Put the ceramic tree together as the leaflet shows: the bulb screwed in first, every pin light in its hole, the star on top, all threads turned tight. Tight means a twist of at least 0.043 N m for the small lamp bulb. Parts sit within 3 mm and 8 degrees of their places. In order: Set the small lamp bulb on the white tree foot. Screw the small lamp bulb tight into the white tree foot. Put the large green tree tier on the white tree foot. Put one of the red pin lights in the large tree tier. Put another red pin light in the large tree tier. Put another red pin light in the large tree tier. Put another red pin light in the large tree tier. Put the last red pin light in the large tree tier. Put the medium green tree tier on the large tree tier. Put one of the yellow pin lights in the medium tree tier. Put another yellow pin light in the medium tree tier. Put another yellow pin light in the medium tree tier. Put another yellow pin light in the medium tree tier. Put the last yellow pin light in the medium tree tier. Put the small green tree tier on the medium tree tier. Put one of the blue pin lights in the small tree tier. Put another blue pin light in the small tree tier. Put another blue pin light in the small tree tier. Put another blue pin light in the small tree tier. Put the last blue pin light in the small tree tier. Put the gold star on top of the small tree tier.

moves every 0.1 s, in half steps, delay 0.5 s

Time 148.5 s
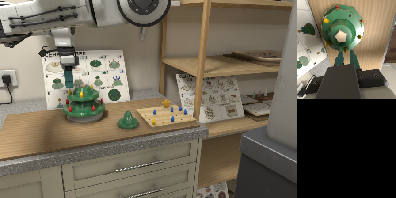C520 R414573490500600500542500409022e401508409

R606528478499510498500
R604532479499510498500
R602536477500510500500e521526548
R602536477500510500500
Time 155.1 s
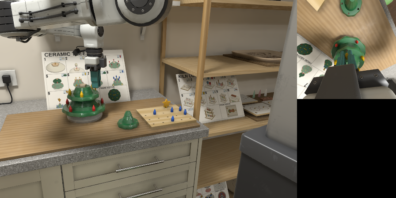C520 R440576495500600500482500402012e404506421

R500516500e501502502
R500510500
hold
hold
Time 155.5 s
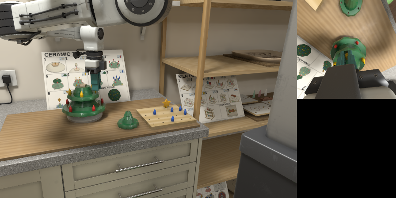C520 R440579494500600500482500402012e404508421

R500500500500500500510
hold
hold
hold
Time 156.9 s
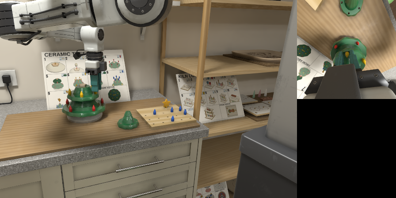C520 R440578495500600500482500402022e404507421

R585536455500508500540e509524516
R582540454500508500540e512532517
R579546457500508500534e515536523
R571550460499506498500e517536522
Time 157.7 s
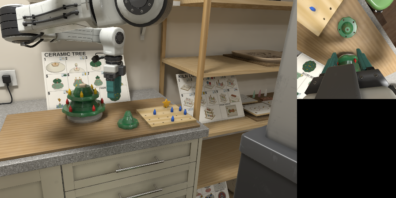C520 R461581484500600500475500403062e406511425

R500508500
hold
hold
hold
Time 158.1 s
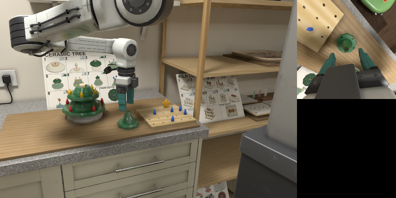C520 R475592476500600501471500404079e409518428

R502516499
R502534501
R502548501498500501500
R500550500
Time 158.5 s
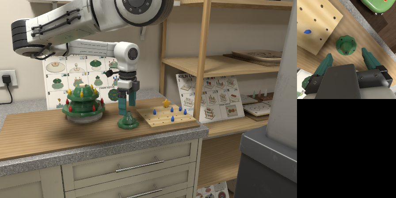C520 R475594476500600501471500404094e410519428

R499546498
R500534500
R500526500
R500522500502500499460
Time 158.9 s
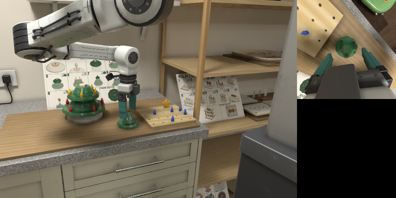C520 R476598476500600500471500404094e410521428

R500514500500500500460
R502506499500500500460
R502502499500500500460
R500500500500500500490
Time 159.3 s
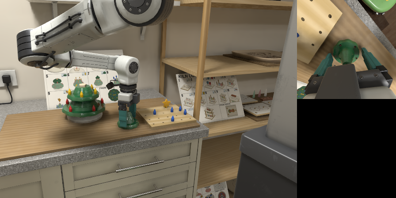C520 R476608476500600499471499404094e412527428

R500500500500500500490
R500500500500500500490
hold
hold
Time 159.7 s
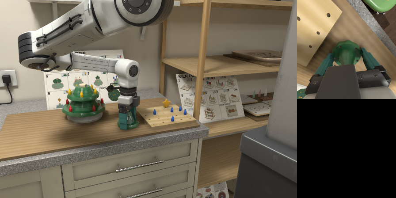C520 R476610476500600500471500404089e413528428

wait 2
R501490498
R498476499
R487456504500494500500
R472440511500490500500
R457424515500486500500
R445412519500482500500e472444475
R437408521500480500500e470438471
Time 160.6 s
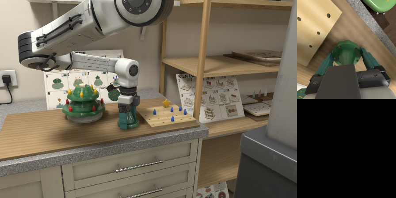C520 R476609476500600500470500404089e413528428

R432412525500480500500e478442475
R428418530500482500500e483448478
R423426534500482500500e485452479
R415438538500480500500e488458483
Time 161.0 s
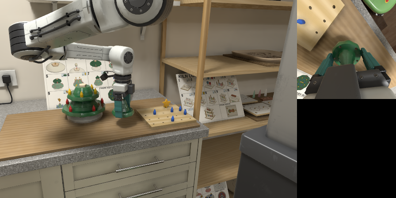C520 R469596478500600500478500402089e409521426

R408450542500480500500
R405464545500480500500
R406478543501482502500
R424490533501486502500
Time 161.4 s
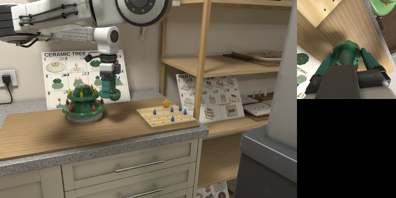C520 R454578484500600500492500400089e404509420

R445498525501490502500
R472508513
R491512505
R500508500
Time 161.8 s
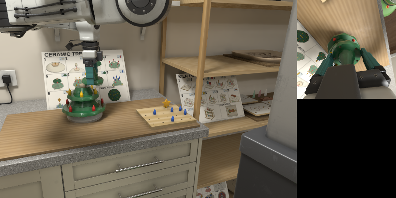C520 R435568493501600499507499400089e403503418

hold
hold
R502506499502498499500e499498498
R502514499
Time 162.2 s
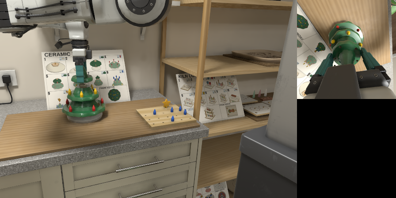C520 R425569497500600499513499401089e403503418

R502516499
R502516499
R500514500
R499512498
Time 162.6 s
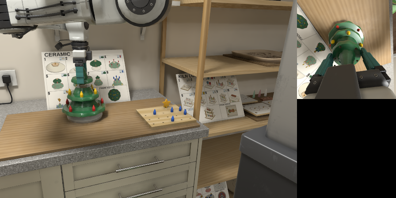C520 R425570497500600500513500401089e403503418

hold
R502502499
hold
hold
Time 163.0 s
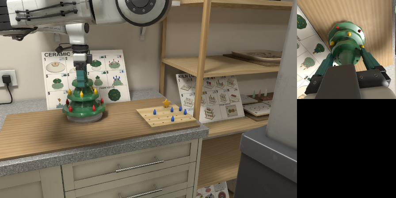C520 R425573497500600500514500401089e403505418

R500500500500500500510
hold
hold
hold
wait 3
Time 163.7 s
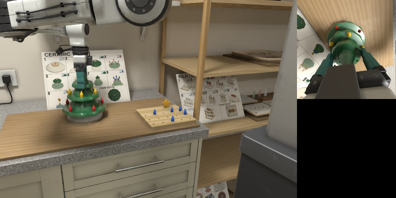C520 R425575497500600500514500401089e403506418

hold
R500486500
R500470500
R500444500
R502428499e497482497
R502428499e499492498
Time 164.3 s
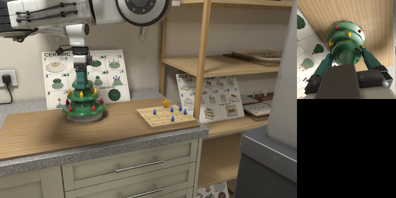C520 R425575497500600500514500401094e403506418

R504444499e501500502
R520472502
R544498508499498498460
R571516512500496500460
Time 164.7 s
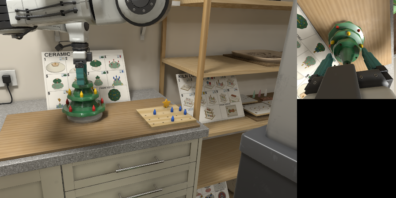C520 R425569497500600500513500401094e403503418

R592528514500494500460
R605534514500494500500e523522556
R608534513500494500500e526520559
R608534513500496500460e531524562
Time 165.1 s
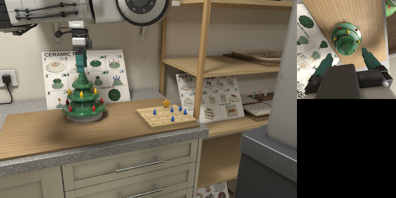C520 R426558497500600500514500401094e403502418

R608536513499496498460e536526562
R608536513499494498460e541526565
R608536511500494500467e545526566
R608538511500494500500e551528566
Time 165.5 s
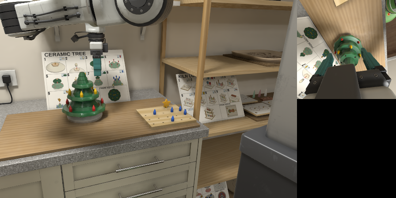C520 R445563500500600500517500402085e406506427

R608536511
R608536511502496499500
R608538511502494499500
R606538512500494500500
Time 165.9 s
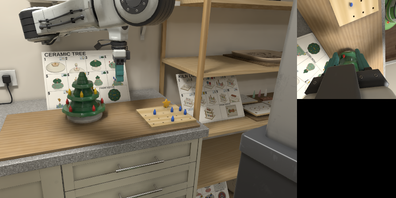C520 R464569503500600500520500402054e413511441

R606538512500494500500e576524556
R608540511500494500500e579522553
R606540512502494499500e583524548
R604540512e586524541
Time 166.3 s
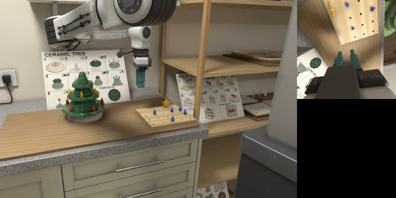C520 R490578505500600500525500403025e425517454

R598538512500496500500e584522535
R580536507500496500500e570520525
R556528504e548514515
R528520504501498498500
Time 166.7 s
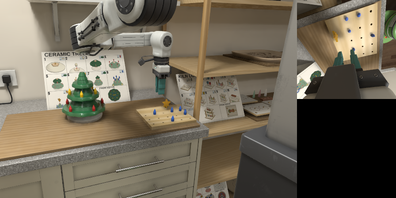C520 R513586508500600500529500404025e442523467

R509516502
hold
hold
hold
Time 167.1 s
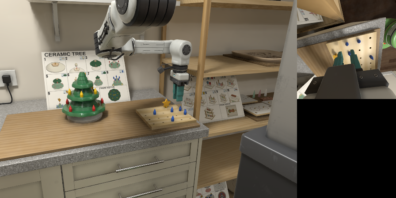C520 R533595510499600499532500405025e459528474

R500516500
R500532500
R502540499
R500534500501500502497
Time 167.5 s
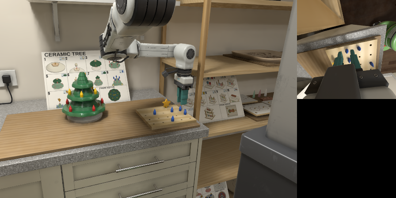C520 R536598511500600500533500406025e462529475

R500520500
R500508500
hold
hold
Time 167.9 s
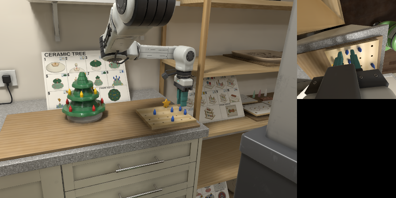C520 R536602511500600500533500406025e463531474

R499500498500500500497
hold
R500498500500500500497
hold
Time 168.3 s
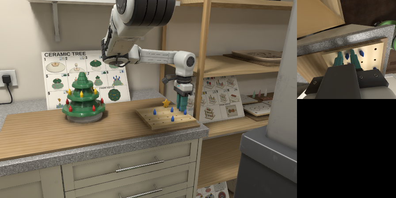C520 R536607511500600500533500406025e464533473

R502498499500500500497
hold
R500500500500500500497
hold
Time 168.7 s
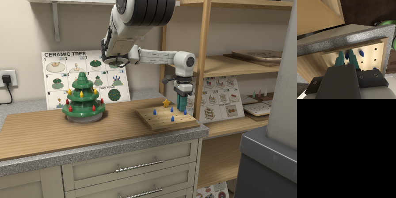C520 R536607511500600500533500406019e464534473

R500500500500500500497
hold
R500492500
R500476500
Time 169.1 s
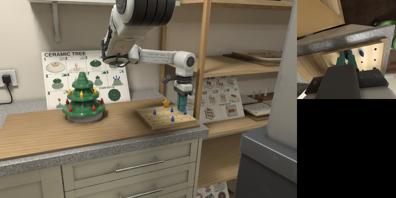C520 R536607511500600500533500406013e464533473

R489464499
R472464498500498500500
R448466499e451478490
R424462498500498500500e433476480
R409458496500498500500e420476470
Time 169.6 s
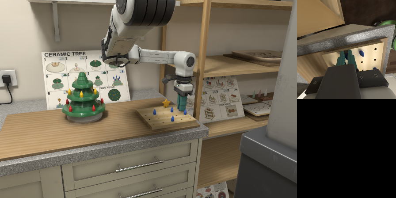C520 R536606511500600500533500406012e464533473

R404458494500496500500e420478464
R402460494e423476461
R402460494498496501500e427474457
R402460492e430474454
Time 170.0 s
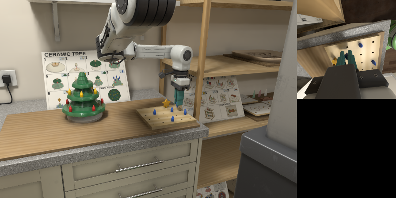C520 R531599511500600500534500406012e458530473

R402460492500498500500e432476449
R401462490500498500500e436476446
R399462491498496501500e439474445
R400462488498496501500e443472444
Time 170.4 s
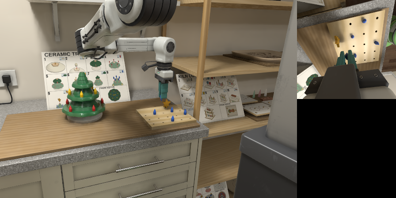C520 R511590510500600501536501407012e441525465

R400462488500496500500e447472441
R400464488
R400464488500498500500
R400464488500496500500
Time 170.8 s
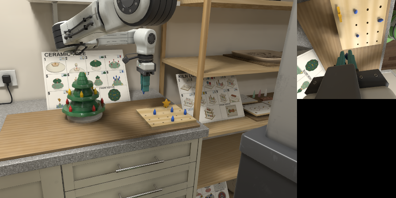C520 R490582508500600501537501407012e426520455

R400464488
R403464490498496501500e470470450
R407466489e477470459
R422472490e480474462
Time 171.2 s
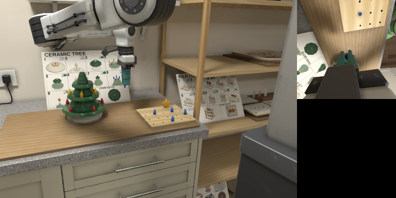C520 R469574506500600500540500408012e415514442

R443484492501498502500e488486474
R467494495
R485502498
R496504501
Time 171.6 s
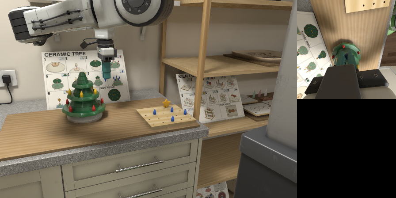C520 R450568504501600500542500409012e408509431

hold
R502500499
hold
hold
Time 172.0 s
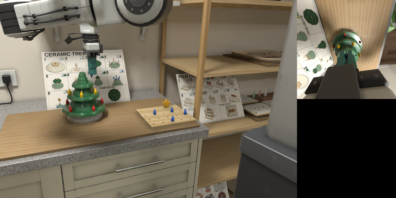C520 R435563502500600500543500410012e405506425

R502510499
R502520501
R502524501
R500520500
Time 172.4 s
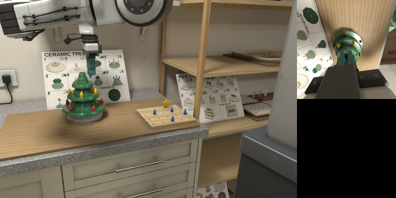C520 R434564502500600500543500410012e405506425

R499518498
R499516498
R502510499
hold
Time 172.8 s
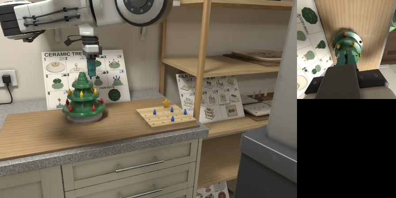C520 R435565502500600500543500410012e405508425

hold
R500502500500500500510
hold
hold
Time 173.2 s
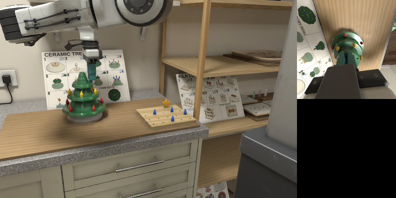C520 R435570502500600500543500410012e406510424

hold
hold
hold
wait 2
R502476499
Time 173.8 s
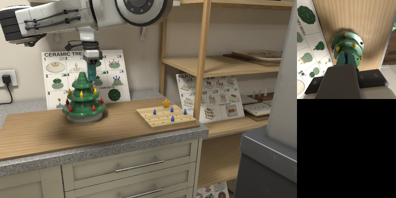C520 R435570502500600500543500410012e406510424

R502456499
R511450501500498500500
R525458499499498498503e498472509
R552470499500496500500e503480518
R575482498500494500500
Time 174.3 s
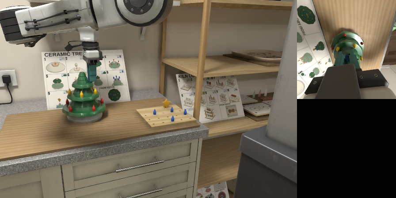C520 R435570502500600500543500410022e406510424

R596500500500492500500
R606514497500492500500
R610522496500492500500
R610526496499492498500e534518557
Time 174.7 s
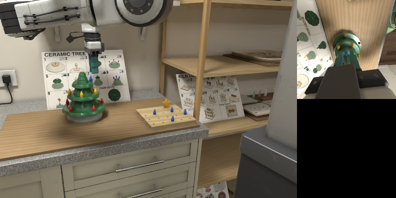C520 R437562502500600500544500410022e405506425

R608532497499492498500e539520559
R608536497500492500500e543524560
R606540497500492500500
R606540497500492500500
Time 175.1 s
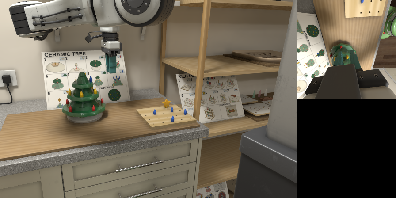C520 R459561501500600500549501413025e409507434

R603542496500492500500
R603544496500492500500
R601546496499492498500e566532551
R601546496499492498500e571530549
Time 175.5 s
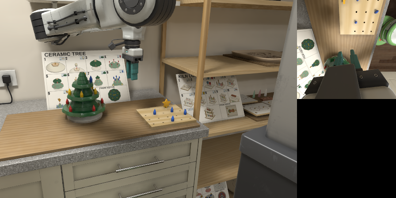C520 R481568501500600500554500416025e417511446

R601548496502492499500e574532544
R601550496502492499500e579534541
R597552496500492500500
R591550496500492500500
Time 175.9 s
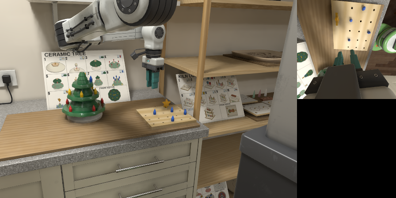C520 R500576500499600500559500419025e430519458

R572542497
R549532498501496498500
R525522499
R508516500
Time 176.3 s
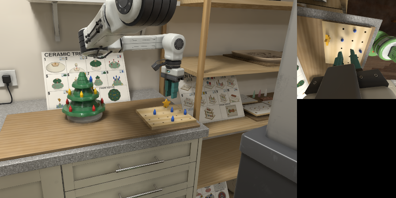C520 R524588499500600500564500423025e446525468

R501508502500500500500
hold
hold
hold
